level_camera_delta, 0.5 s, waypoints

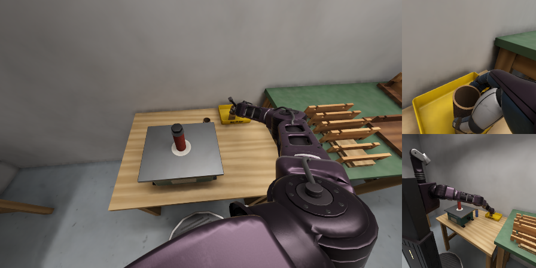R 208 592 630, -36 82 45, 79 1 61, 47, tips 13 11 105, 18 70 106, 3 70 105, -11 64 102, -23 66 92. Base. Head -25 53. Camera 687, 0 80 60, 100 0 0

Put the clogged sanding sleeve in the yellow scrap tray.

R520450470500499499534t499478499i500520499m500519500r500526500l499521494 B500500500 E505498
